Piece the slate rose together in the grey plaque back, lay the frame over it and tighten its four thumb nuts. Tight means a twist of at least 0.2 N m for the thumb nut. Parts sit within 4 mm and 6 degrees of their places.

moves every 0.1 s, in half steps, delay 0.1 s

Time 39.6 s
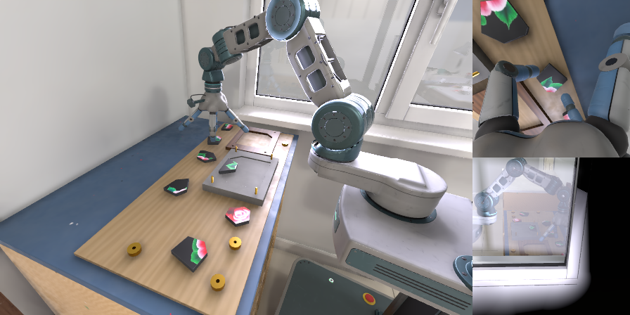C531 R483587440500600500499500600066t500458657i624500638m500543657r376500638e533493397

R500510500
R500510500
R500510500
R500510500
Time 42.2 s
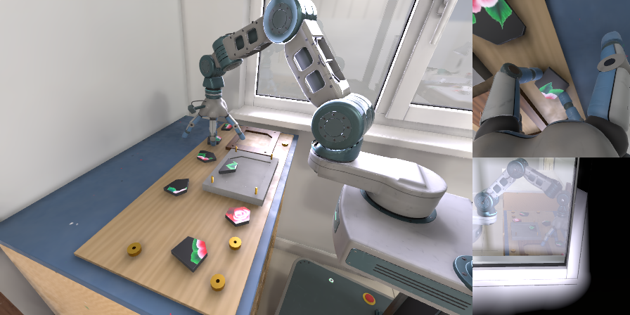C531 R483591440499600500498500600051t500465657i611500648m500535657r389500648e532494398

R505446491500496500500
R515444469500486500500
R525456440500472500500
R539470412500460500500
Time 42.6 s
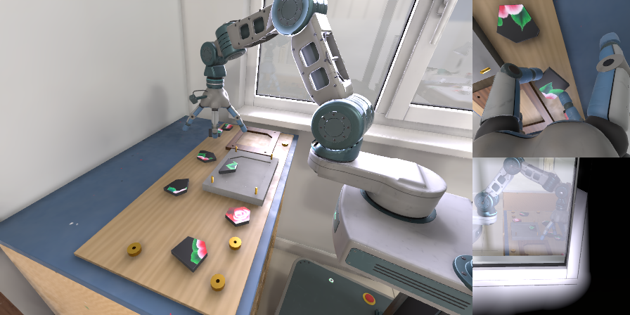C531 R485581436499600500491500600051t500465657i610500649m500535657r390500649e536490394

R548482393499450498500
R554488383499446498500
R555492379499444498500
R555496379499444498500
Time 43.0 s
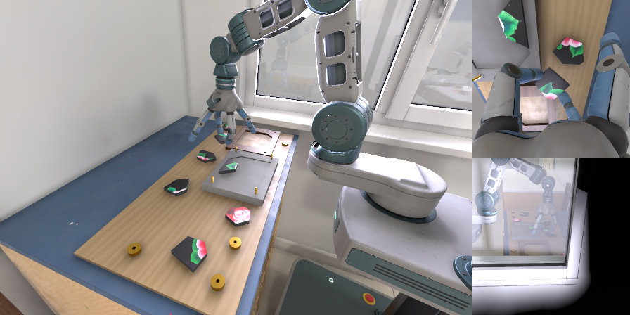C531 R496577410499600500451499587051t500465657i610500649m500535657r390500649e551479375

R555502379499446498500
R555506379499446498500
R555508380499444498500
R544508408499456498500
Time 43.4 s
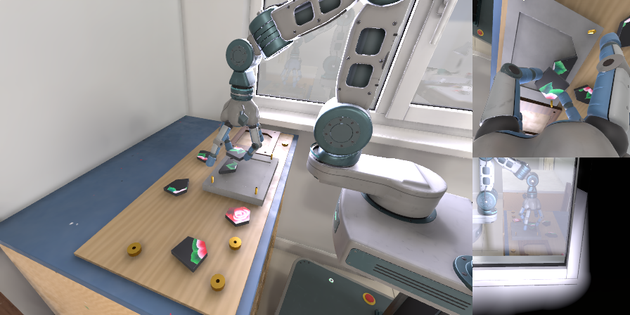C531 R508578385499600500421499561051t500465657i610500649m500535657r390500649e567478360

R524506447499476498500
R509506476499490498500
R506504484497492499500
R509504485497492499500
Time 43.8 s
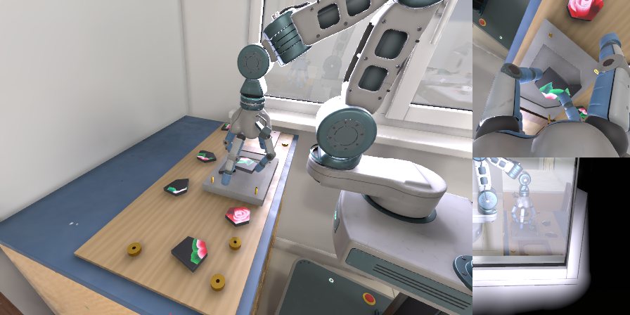C531 R512580377499600500413499550051t500465657i610500649m500535657r390500649e572478357

R509504485499494498500
R506504484499494498500e501500484
R504502485500494500500e498500470
R501502484500492500500e486500445
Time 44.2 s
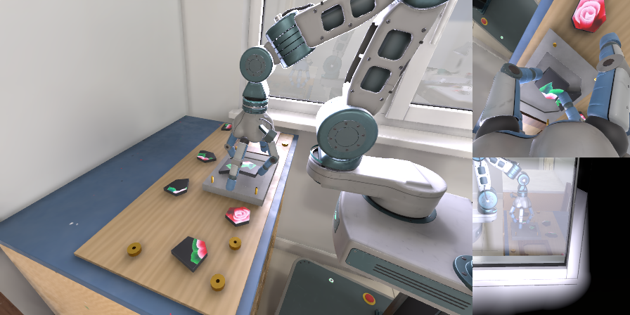C531 R513580373500600500411500546051t500465657i610500649m500535657r390500649e572478354

R503504483500492500500e473498420
R510508482500492500500e477498425
R513510485502494499500e489498457
R509510491502496499500
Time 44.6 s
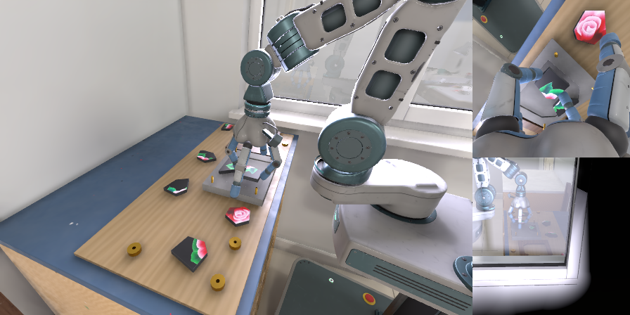C531 R514582370499600499409500541051t500465657i610500649m500535657r390500649e568478343

hold
hold
hold
hold
R498502501
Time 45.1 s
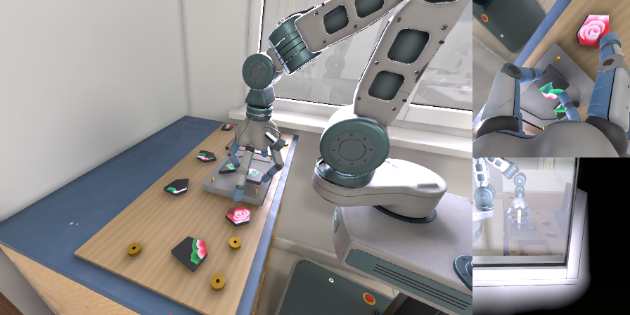C531 R515583369500600500408500540051t500465657i610500649m500535657r390500649e568478341

R499504503e492498497
R499506503e489498494
R500508500e490498493
R499508498e491498495
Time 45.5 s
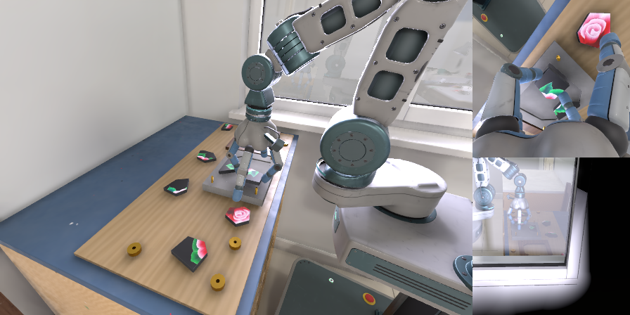C531 R515584370500600500408500540051t500465657i610500649m500535657r390500649e567478340

R500508500i499500501m500494498r501500501e491498495
R500508500e491498495
R500508500e492498497
Re495500498
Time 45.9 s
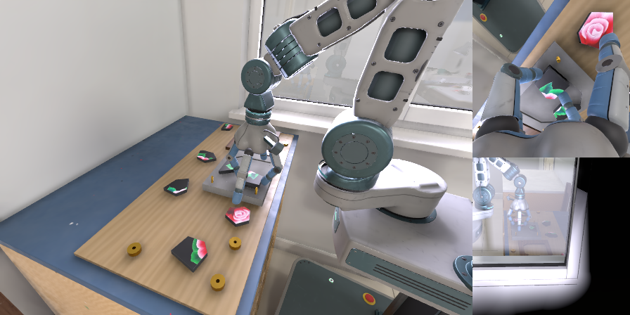C531 R515586370500600500408500540051t500465657i609500649m500535657r391500649e564478340

hold
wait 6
R500500500t500502500m500497499
Rt500501500m500499500
Rt500498500m500502500
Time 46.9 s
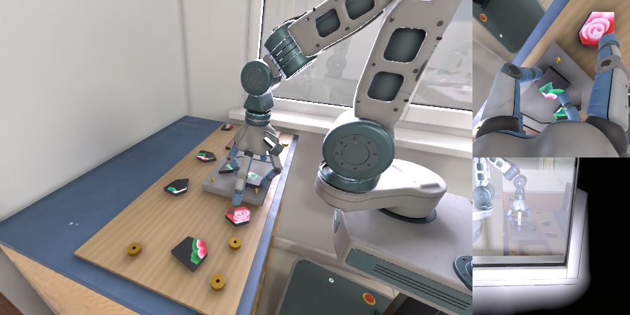C531 R515586369500600500408500540052t500465657i609500650m500536657r391500650e564478339

R500498500t500496500m500503500
R500490500e503500488
R500480504500504500500i505500497m500502500r495500497e505500482
R498470519498518501500t500499500i510500493r490500493e497498488
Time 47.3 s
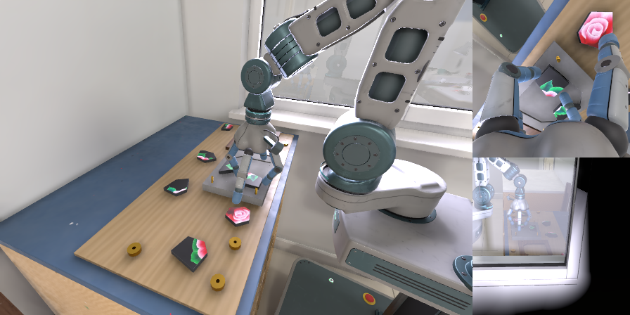C531 R515584370500600500409500541058t500461657i610500649m500538657r390500649e564478337

R495466542497536499500i511500492m500501500r489500492e486498502
R490472570495560498500
R485482593492582497500i506500495r494500495
R483490607491594495500i504500496r496500496
